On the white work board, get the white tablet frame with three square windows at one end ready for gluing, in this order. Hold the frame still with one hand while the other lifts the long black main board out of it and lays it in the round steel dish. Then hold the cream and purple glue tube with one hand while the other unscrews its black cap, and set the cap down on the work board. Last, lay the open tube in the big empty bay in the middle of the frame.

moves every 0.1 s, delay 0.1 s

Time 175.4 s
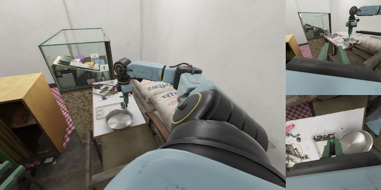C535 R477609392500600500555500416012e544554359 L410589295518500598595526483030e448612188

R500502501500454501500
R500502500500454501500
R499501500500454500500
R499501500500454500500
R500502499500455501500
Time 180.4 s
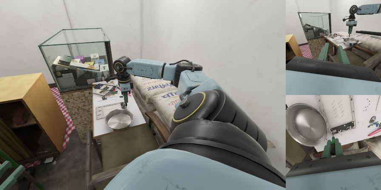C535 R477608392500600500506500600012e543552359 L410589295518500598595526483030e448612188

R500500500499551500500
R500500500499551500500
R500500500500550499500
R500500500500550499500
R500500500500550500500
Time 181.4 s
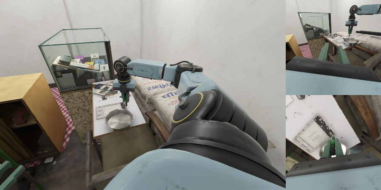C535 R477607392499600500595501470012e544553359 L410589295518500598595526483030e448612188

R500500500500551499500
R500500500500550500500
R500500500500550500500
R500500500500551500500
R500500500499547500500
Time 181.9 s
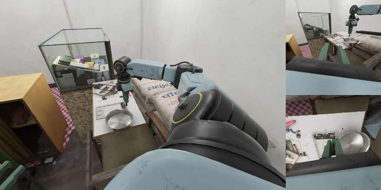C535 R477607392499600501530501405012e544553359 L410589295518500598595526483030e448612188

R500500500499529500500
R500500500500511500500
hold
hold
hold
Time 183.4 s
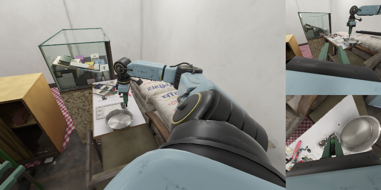C535 R477609392499600501495501400012e544554359 L410589295518500598595526483030e448612188

hold
hold
R499501500
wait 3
R501500500
R501501500
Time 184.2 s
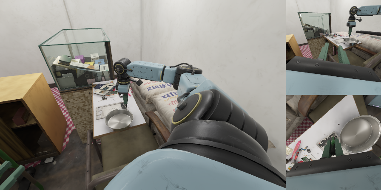C535 R477609392500600501495501400012e544554359 L410589295518500598595526483030e448612188

R500501500
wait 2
R500500500
R500498500
hold
R500500500
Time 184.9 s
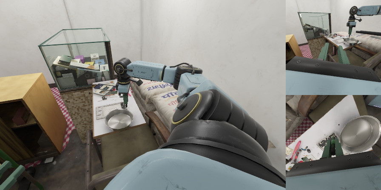C535 R477609392500600501495501400012e544554359 L410589295518500598595526483030e448612188

hold
R500502500
hold
hold
hold
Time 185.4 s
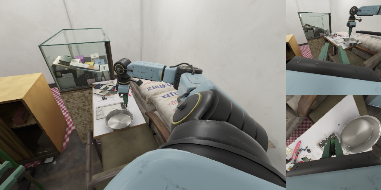C535 R477610392500600501495501400012e544554359 L410589295518500598595526483030e448612188

hold
R500501500
hold
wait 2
R500502500500490500500
R500502500500471500500
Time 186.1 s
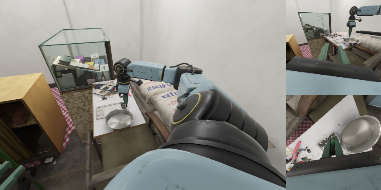C535 R477610392499600501497501400012e544554359 L410589295518500598595526483030e448612188

R500502500500458500500
R500501500500454500500
R500501500500454500500
R500502500500454500500
R500502500500453500500
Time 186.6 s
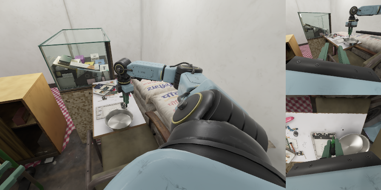C535 R477610392500600500568500427012e544553359 L410589295518500598595526483030e448612188

R500501500500453500500
R500501500500454500500
R500501500500454500500
R500501500500453501500
R500501500500453501500
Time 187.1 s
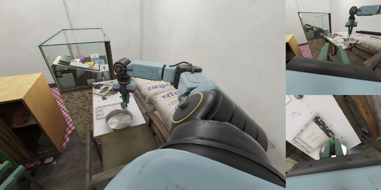C535 R477610392500600500600500505012e544553359 L410589295518500598595526483030e448612188

R500501500500454500500
R500501499500454500500
R500502499500454500500
R500502500500454500500
R500501500500454500500
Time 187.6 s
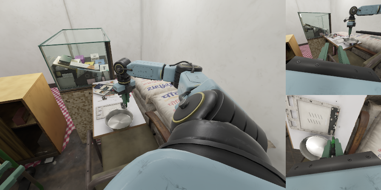C534 R477610392500600500553500585012e543552359 L410589295518500598595526483030e448612188

R500501500500454501500
R500502500500454501500
R500502500500454500500
R500502500500453500500
R500502500500454500500
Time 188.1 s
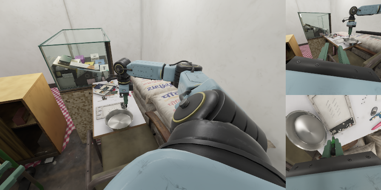C535 R477610392500600500478500598012e543552360 L410589295518500598595526483030e448612188

R500502500500454500500
R500502500500454500500
R500503500500454500500
R500503500500454500500
R500503500500454500500
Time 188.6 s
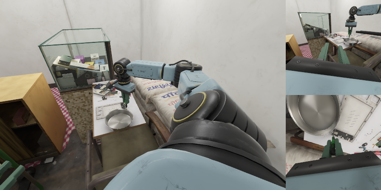C534 R476610392500600500411500546012e543551360 L410589295518500598595526483030e448612188

R500503500500454500500
R500503500500454500500
R500503500500454500500
R500503500500454500500
R500503500500454500500
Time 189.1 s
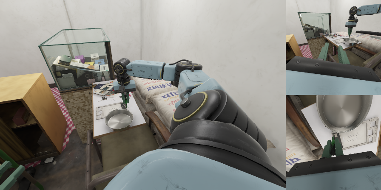C534 R476610392500600501408501461012e543551360 L410589295518500598595526483030e448612188

R500503500500454500500
R500503500500465500500
R500503500500483500500
hold
hold
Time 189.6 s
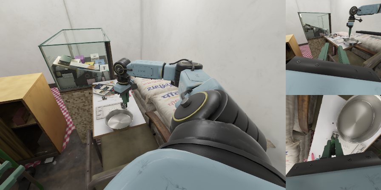C534 R476610392500600501445501417012e544550360 L410589295518500598595526483030e448612188

R500496500500500500500
R500493500
R500493501
R500497500500504500500
R500500500500522500500
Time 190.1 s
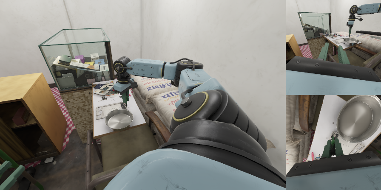C535 R476607392500600501444501417012e544550360 L410589295518500598595526483030e448612188

R500500500500541500500
R500500500499549500500
R500500500499550500500
R500500500500550500500
R500500500500551500500
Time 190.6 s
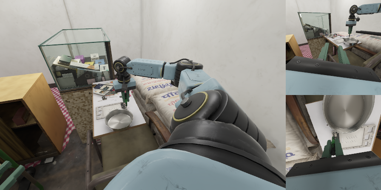C535 R477607392500600500400500491012e544550360 L410589295518500598595526483030e448612188

R500500500500550500500
R500500500500550500500
R500500500500551500500
R500500500499551500500
R500500500499550499500
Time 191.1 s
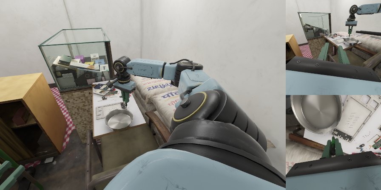C535 R476607392500600500428500569012e544551360 L410589295518500598595526483030e448612188

R500500500500551499500
R500500500500551500500
R500500500500550500500
R500500500500551500500
R500500500500551500500
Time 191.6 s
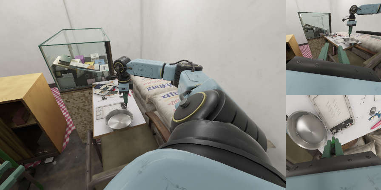C535 R476607392500600500515500599012e543552359 L410589295518500598595526483030e448612188

R500500500500551500500
R500500500500551500500
R500500500500551499500
R500499500499550499500
R500500500499551500500
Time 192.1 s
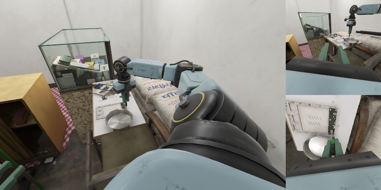C535 R477607392500600500590500544012e543552359 L410589295518500598595526483030e448612188

R500500500500551500500
R500500500500550500500
R500500500500550500500
R500500500500551499500
R500500500500551499500
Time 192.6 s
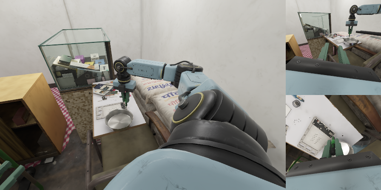C535 R477607392499600500588501452012e544553359 L410589295518500598595526483030e448612188

R500500500500550500500
R500500500500551500500
R500500500499551500500
R500500500499547500500
R500500500500529500500
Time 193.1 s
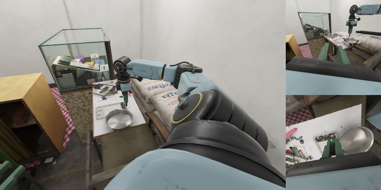C535 R477607392500600500504500400012e544553359 L410589295518500598595526483030e448612188

R500500500500510500500
hold
R500500500500500500500
hold
hold
R500502500
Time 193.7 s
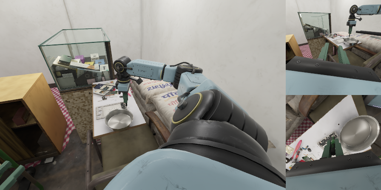C535 R476607392500600500495500400012e544553359 L410589295518500598595526483030e448612188

R500505499
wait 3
R500500500
hold
hold
R500501500
hold
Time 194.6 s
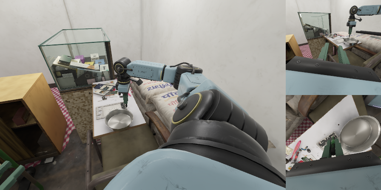C535 R477609392500600500495500400012e544554359 L410589295518500598595526483030e448612188

hold
hold
R500501500
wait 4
R500501500
hold
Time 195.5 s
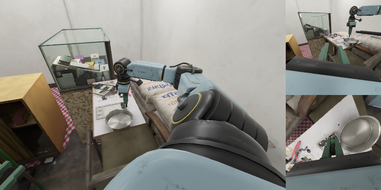C535 R477609392500600500495500400012e544554359 L410589295518500598595526483030e448612188

R500501500
hold
hold
R500501500500490500500
R500501500500471500500
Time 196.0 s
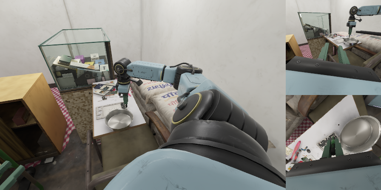C535 R476609392500600500501500400012e544554359 L410589295518500598595526483030e448612188

R500502500500459500500
R500502500500455500500
R500501500500454500500
R500502500500454500500
R500502500500453500500
